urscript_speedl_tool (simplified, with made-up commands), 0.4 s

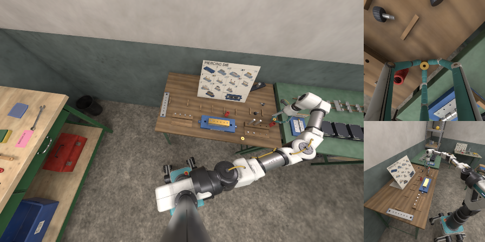R 754 925 387, 0 100 0, 100 0 2, 22, tips 0 -17 199, 15 9 200, -15 9 199. Base. Camera 939, -1 93 37, 100 1 0

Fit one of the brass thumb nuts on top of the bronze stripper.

speedl(in_tool([-0.001, -0.001, -0.039, 0.00, 0.00, 0.00]), a=5)
rq_move(245)
set_thumb([0.000, 0.000, 0.000])
set_index([0.000, 0.000, 0.000])
set_middle([0.000, 0.000, 0.000])
set_base([0.000, 0.000, 0.000])
